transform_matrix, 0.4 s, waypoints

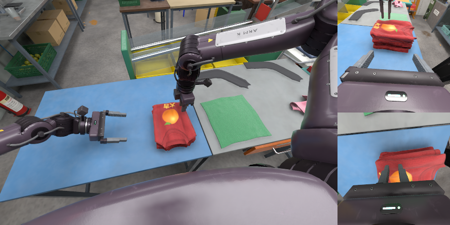R 466 -159 118, 0 0 -100, -100 1 0, 25. L 416 119 121, -1 -91 -41, -100 1 0, 110. Base. Camera 124 -14 612, 54 -12 -83, -22 -98 0
right matrix: -0.009 -1.000 0.000 0.466 -1.000 0.009 0.003 -0.159 -0.003 0.000 -1.000 0.118; gripper: 0.025
left matrix: -0.005 -1.000 -0.013 0.416 -0.413 0.014 -0.911 0.119 0.911 0.000 -0.413 0.121; gripper: 0.110
base: 0.000 0.000 0.000

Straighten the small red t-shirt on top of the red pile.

right matrix: -0.010 -1.000 -0.003 0.429 -1.000 0.010 0.003 -0.160 -0.003 0.003 -1.000 0.098
left matrix: -0.005 -1.000 -0.013 0.417 -0.410 0.013 -0.912 0.118 0.912 0.001 -0.410 0.120
base: -0.001 0.000 0.000
